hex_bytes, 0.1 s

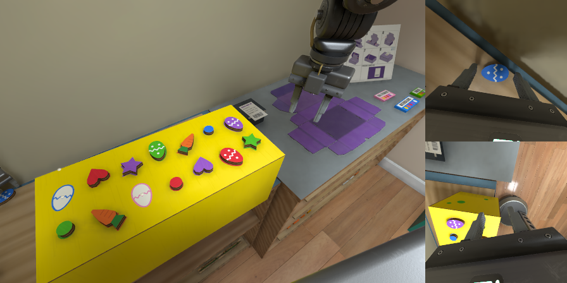R 227 320 401, 0 100 0, 81 0 -59, 50. L -711 629 349, -32 93 19, 53 1 85, 80. Base. Head -18 47. Camera 670, 0 73 68, 100 0 0

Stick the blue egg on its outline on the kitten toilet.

8008008008008008008B87F27F681E800800800459800800800800800
